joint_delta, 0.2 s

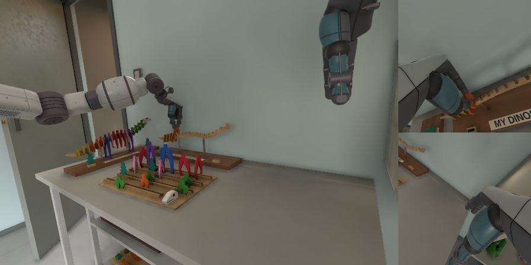R joints 44 139 -41 116 -32 21 155, 518 -619 327, 0 0 -100, 100 0 0, 119, tips 21 -14 152, 30 130 154, 6 130 155. L joints 104 23 -64 70 43 -74 43, 990 88 180, 2 1 -100, -100 -1 -2, 2, tips 21 -41 153, 25 -71 155, 9 -56 78. Torso joints 388. Base. Camera 91 -601 338, 84 51 -18, 51 -86 -6

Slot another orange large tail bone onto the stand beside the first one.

R500501500501500500500500 L494497499493497505499498t502485496i502514495m500500501 B500500500
